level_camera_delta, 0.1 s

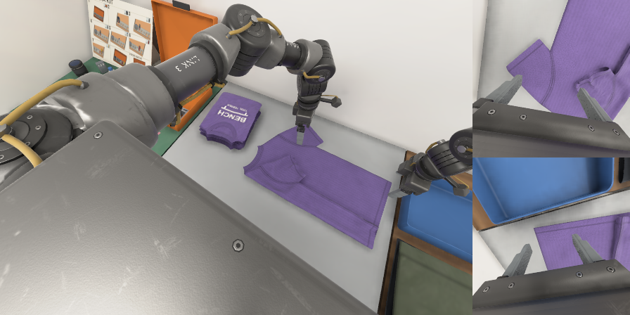R 528 627 280, 7 99 12, -54 14 -83, 80. L 255 614 493, 16 98 -7, -42 0 -91, 110. Base. Camera 706, 0 86 52, 100 0 0

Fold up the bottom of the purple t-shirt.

R500500500500500500500 L500500500500500500500 B500500500
